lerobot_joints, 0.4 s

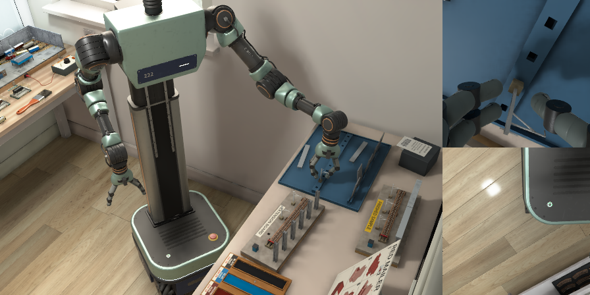R joints -49 1 107 0 -58 -90, 99 -240 670, 0 0 -100, -1 100 0, 126, tips 0 -75 146, 12 74 147, -12 74 147. L joints 23 28 67 33 -93 -135, 525 426 836, 2 -13 -99, 57 82 -10, 24, tips 0 22 146, 12 -20 147, -12 -20 147. Torso joints 782. Base. Camera 1613 -503 2139, -70 33 -64, 45 89 -4
{"right_j1.pos": -48.9, "right_j2.pos": 0.6, "right_j3.pos": 106.6, "right_j4.pos": 0.3, "right_j5.pos": -57.9, "right_j6.pos": -90.2, "right_grip.pos": 100, "right_thumb_x.pos": 0.0, "right_thumb_y.pos": -74.9, "right_thumb_z.pos": 145.6, "right_index_x.pos": 11.5, "right_index_y.pos": 73.7, "right_index_z.pos": 146.7, "right_middle_x.pos": -11.5, "right_middle_y.pos": 73.7, "right_middle_z.pos": 146.7, "left_j1.pos": 23.3, "left_j2.pos": 27.6, "left_j3.pos": 67.0, "left_j4.pos": 32.9, "left_j5.pos": -92.7, "left_j6.pos": -134.7, "left_grip.pos": 19, "left_thumb_x.pos": 0.0, "left_thumb_y.pos": 21.6, "left_thumb_z.pos": 145.9, "left_index_x.pos": 11.5, "left_index_y.pos": -19.8, "left_index_z.pos": 146.9, "left_middle_x.pos": -11.5, "left_middle_y.pos": -20.1, "left_middle_z.pos": 146.7, "t1.pos": 781.8, "forward.pos": 0.0, "left.pos": 0.0, "turn_left.pos": 0.0}

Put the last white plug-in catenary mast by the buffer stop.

{"right_j1.pos": -48.9, "right_j2.pos": 0.6, "right_j3.pos": 106.6, "right_j4.pos": 0.3, "right_j5.pos": -57.9, "right_j6.pos": -90.2, "right_grip.pos": 100, "right_thumb_x.pos": 0.0, "right_thumb_y.pos": -74.9, "right_thumb_z.pos": 145.6, "right_index_x.pos": 11.5, "right_index_y.pos": 73.6, "right_index_z.pos": 146.8, "right_middle_x.pos": -11.5, "right_middle_y.pos": 73.6, "right_middle_z.pos": 146.8, "left_j1.pos": 24.2, "left_j2.pos": 25.3, "left_j3.pos": 62.3, "left_j4.pos": 30.5, "left_j5.pos": -88.8, "left_j6.pos": -136.3, "left_grip.pos": 19, "left_thumb_x.pos": 0.0, "left_thumb_y.pos": 20.8, "left_thumb_z.pos": 146.0, "left_index_x.pos": 11.5, "left_index_y.pos": -19.7, "left_index_z.pos": 147.0, "left_middle_x.pos": -11.5, "left_middle_y.pos": -20.2, "left_middle_z.pos": 146.7, "t1.pos": 781.9, "forward.pos": 0.0, "left.pos": 0.0, "turn_left.pos": 0.0}
